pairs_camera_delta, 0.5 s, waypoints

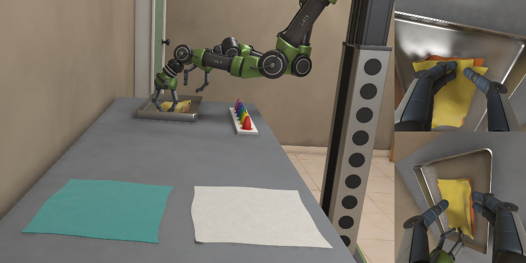R -22 -204 1767, -46 84 28, 88 48 0, 44, tips 0 -31 146, 12 30 147, -12 30 147. L -129 -86 1599, -5 96 28, -100 -5 0, 12, tips 0 15 145, 12 -14 146, -12 -14 146. Base. Camera 397, 5 -96 -28

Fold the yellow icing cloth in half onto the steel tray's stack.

R: position x=+0 y=+0 z=+0 grip=+1 thumb thumb_x=+0 thumb_y=+0 thumb_z=+0 index index_x=+0 index_y=+0 index_z=+0 middle middle_x=+0 middle_y=+0 middle_z=+0 | L: position x=-7 y=+0 z=+4 grip=+2 thumb thumb_x=+0 thumb_y=+2 thumb_z=+0 index index_x=+0 index_y=+0 index_z=+0 middle middle_x=+0 middle_y=+0 middle_z=+0 | base forward=+0 left=+0 turn_left=+0.0
